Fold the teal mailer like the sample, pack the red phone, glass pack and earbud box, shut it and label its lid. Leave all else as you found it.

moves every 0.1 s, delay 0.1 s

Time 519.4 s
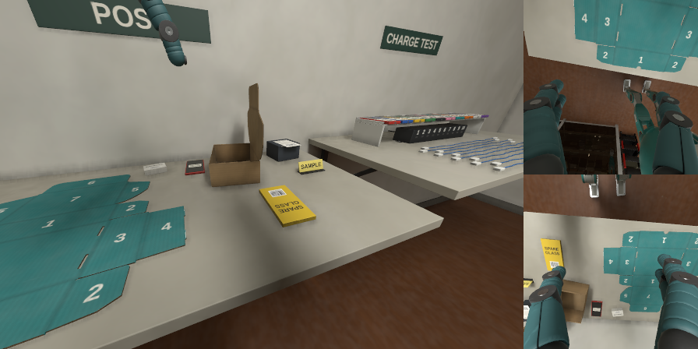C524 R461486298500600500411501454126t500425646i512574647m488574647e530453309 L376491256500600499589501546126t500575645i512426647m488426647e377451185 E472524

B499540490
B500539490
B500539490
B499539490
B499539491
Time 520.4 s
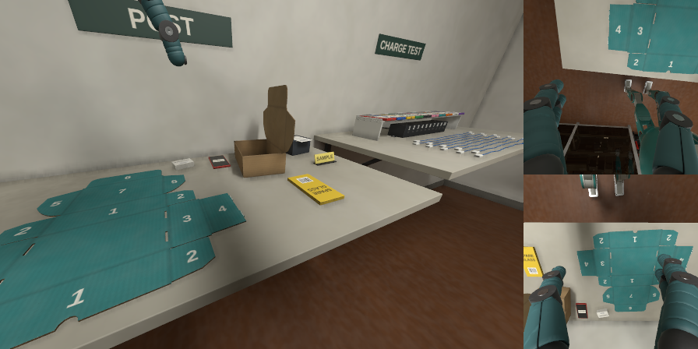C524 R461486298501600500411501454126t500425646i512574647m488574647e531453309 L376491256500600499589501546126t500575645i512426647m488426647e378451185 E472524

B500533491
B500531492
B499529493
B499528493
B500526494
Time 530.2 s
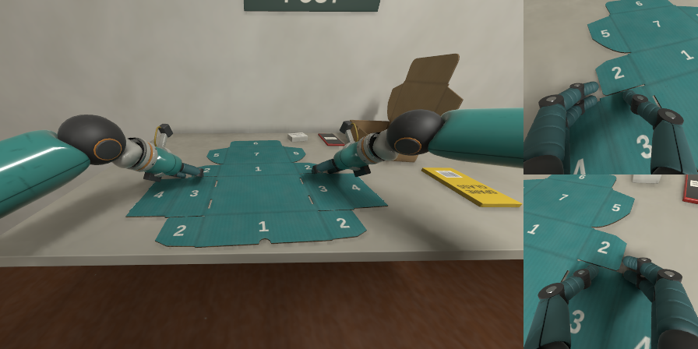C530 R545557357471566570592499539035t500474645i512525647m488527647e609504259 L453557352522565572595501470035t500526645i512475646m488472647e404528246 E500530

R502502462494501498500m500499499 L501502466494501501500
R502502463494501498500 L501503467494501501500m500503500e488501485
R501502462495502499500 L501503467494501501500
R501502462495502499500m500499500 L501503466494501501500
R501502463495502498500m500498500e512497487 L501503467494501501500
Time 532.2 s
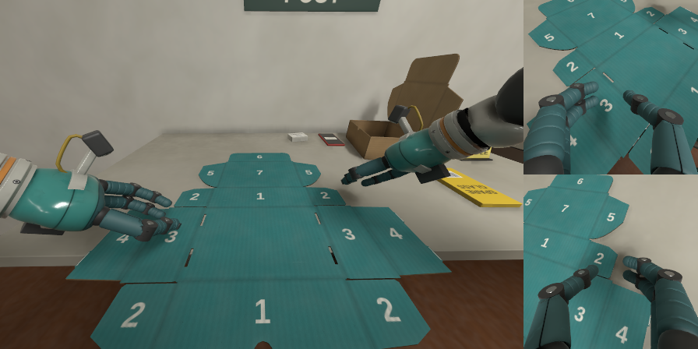C530 R552545327466575557592514537034t500474645i512525647m488525647e626494244 L463548300557568547565498424034t500526645i512475646m488475646e379520221 E500530

R522486511496496518500 L524502453504528495500
R521488511496496519500e507494489 L529506455503523496500
R519489510496496519500e502509490 L532510458502518496500
R514493506495496519500e498519493 L533513460501515497500
R508498503494496518500 L531514464500513497500
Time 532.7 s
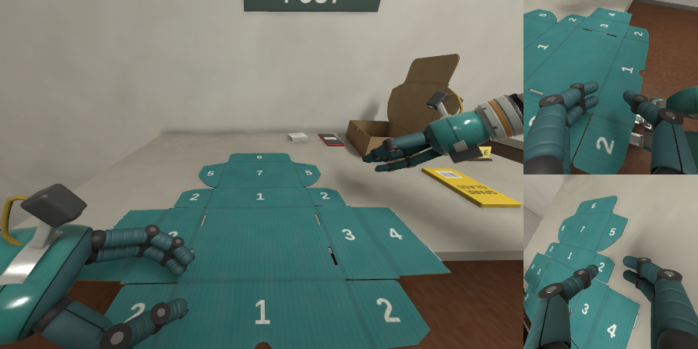C530 R563537333438562549579546541034t500474645i512525647m488525647e631488238 L478551275578559522526500404034t500526645i512475646m488475646e375515215 E500530

R501504501494495518500 L523516474500509498500
R495508498493495518500 L514518485500505499500
R492513496492495517500 L507522493500503500500
R491514496493496516500 L502524499
R492513496494496514500 L500523502
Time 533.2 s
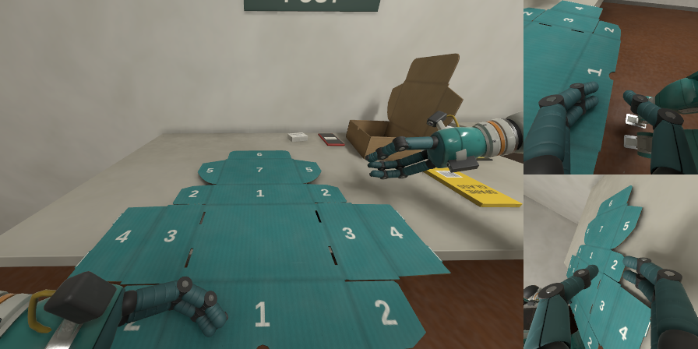C530 R562540332417543535555574539034t500474645i512525647m488525647e626502238 L487560264581557512514501401034t500526645i512475646m488475646e379522213 E500530

R493511497495497512500 L499521504
R495507498496498508500 L499516504
R496505498497499505500 L500510503
R498502499 L500505502
Lm500499501
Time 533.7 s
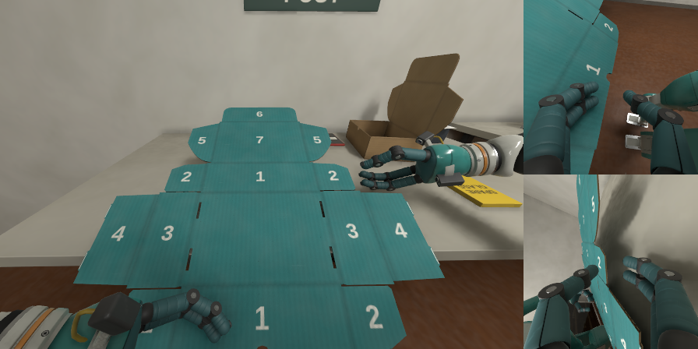C530 R558544330409531529540585535034t500474645i512525647m488525647e619511240 L487568266581557512514500401034t500526645i512475646m488475646e382524213 E500530

hold
hold
R491502500499498502500t500504501i500495500m500494500
R481503500499497505500
R473504500500497508500t500504500i500495500m500494499 Lm500498500
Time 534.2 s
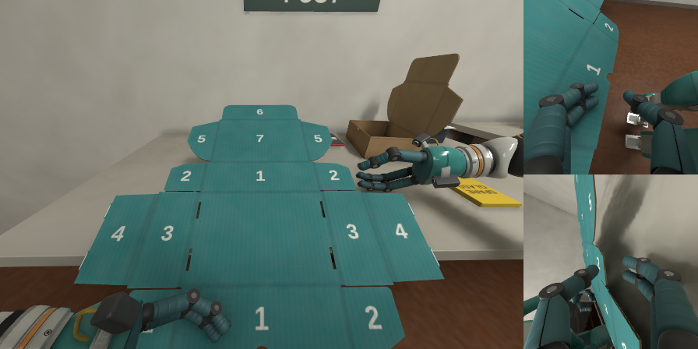C530 R556544330408529527537586535031t500475646i512523647m488523647e618511241 L487569266581558512514500401034t500526645i512475646m488475647e382524214 E500530

R470503500501496509500t500506500i500495500m500494500
R474502500501496508500t500506500i500495500m500494500
R482501500500498505500i500495500m500495500
R491501500500499503500t500506500i500495500m500494500 Lm500497500
Rt500506500i500495500m500494500
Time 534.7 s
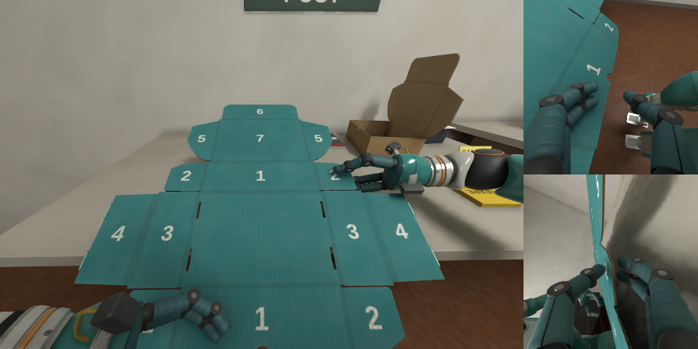C530 R543545330404516522524589538016t500483646i512516647m488515647e610518245 L487569266581558512514500401034t500526645i512475646m488475646e382524213 E500530

R500500500t500506500i500495500m500494500 Lm500497501
Rt500506500i500495500m500494500
Rt500506500i500495500m500494500
Rt500501500i500495500m500495500
Rt500500499i500494500m500499499 L500500500m500497501
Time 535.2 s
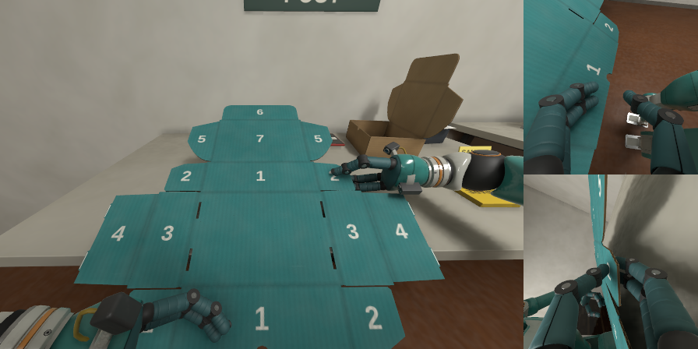C530 R543545330404516522523589538001t500490646i512509647m488508648e609519245 L487569266581558512514500401034t500526645i512475646m488475647e382524213 E500530

Rt500510495i500494497m500492496 L500496500
Rt500522488i500488493m500485492 L500489500
Rt500530482i500481489m500478489 L497478503499500500500
Rt500529482i500480489m500478488 L493467507499499500500m500500499
Rt500527483 L483466517497497501500m500502499
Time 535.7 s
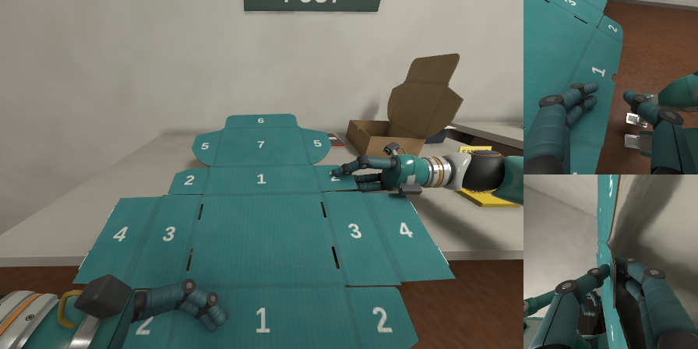C530 R543545330404516522523590538000t500493645i512508646m488506646e609519245 L486562267581558512515500401035t500526645i512475646m488472647e380523214 E500530

Ri500479488 L472471527495496502500
L464477534495495503500
L461480536494495503500
L461481537493494502500
L462481539492492501500
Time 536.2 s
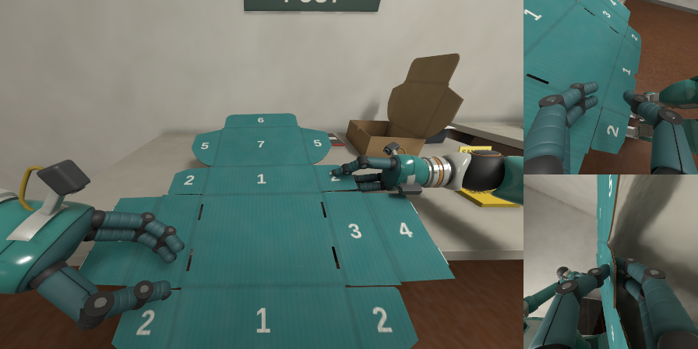C530 R543545330404516522523590538000t500493645i512507646m488506646e609519245 L469548283577563513523491403035t500526645i512475646m488474647e372509222 E500530

L464481540489491499500
L465481542487489497500
L466481542486488496500
L467481541486488496500
L470484540486488494500
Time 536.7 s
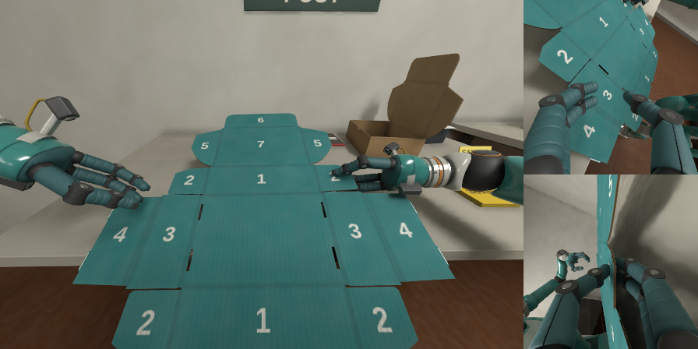C530 R543545330404516522523590538000t500493645i512507646m488506646e609519245 L449537306577563513540469414035t500526645i512475646m488474647e370501231 E500530

L475491538485487492500
L484504533482485488500
L495516528480482483500
L502525524480481479500
L505527522480481478500
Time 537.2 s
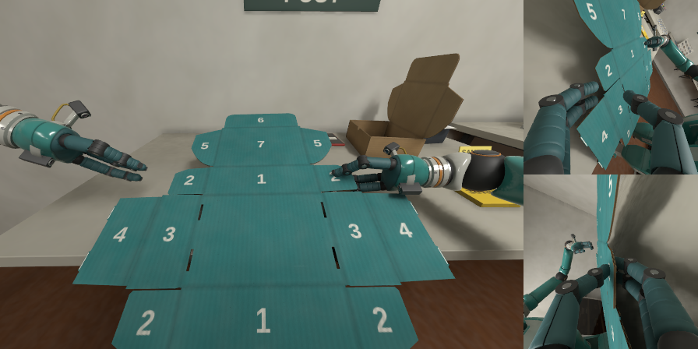C530 R543545330404516522523590538000t500493645i512507646m488506646e609519245 L441538324586548517549433444035t500526645i512475646m488474647e377504241 E500530

L505524517484484482500
L504516512489489488500
L502508506494494494500
hold
hold
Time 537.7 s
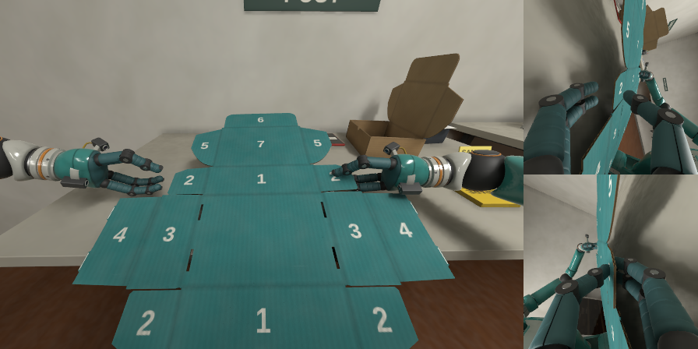C530 R543545330404516522523590538000t500493645i512507646m488506646e609519245 L443547331591531527539413471035t500526645i512475646m488474647e386515243 E500530

L509504502499501496500t500498500i500502500m500502500
L519508505498503492500t500496500i500504500m500505500
L528507506498504489500i500504500
L532503505499504489500t500496500i500504500m500505500
L527502502500503491500t500496500i500504500m500505500
